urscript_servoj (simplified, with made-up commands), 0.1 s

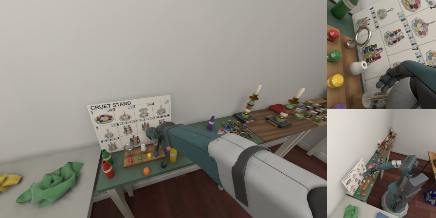R joints -56 7 113 16 -28, 368 446 82, 34 -1 -94, 21 97 7, 40, tips 15 19 124, 24 74 125, 7 74 125. Torso joints 399. Base. Camera 19 214 570, 74 38 -55, 46 -89 0
servoj([-0.9705, 0.1163, 1.9642, 0.2812, -0.4883])
rq_move(149)
set_thumb([0.015, 0.019, 0.124])
set_index([0.024, 0.074, 0.125])
set_middle([0.007, 0.074, 0.125])
set_torso([0.399])
set_base([0.000, 0.000, 0.0000])

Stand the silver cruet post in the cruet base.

servoj([-0.9707, 0.1493, 2.0038, 0.2083, -0.4884])
rq_move(148)
set_base([0.000, 0.000, -0.0004])
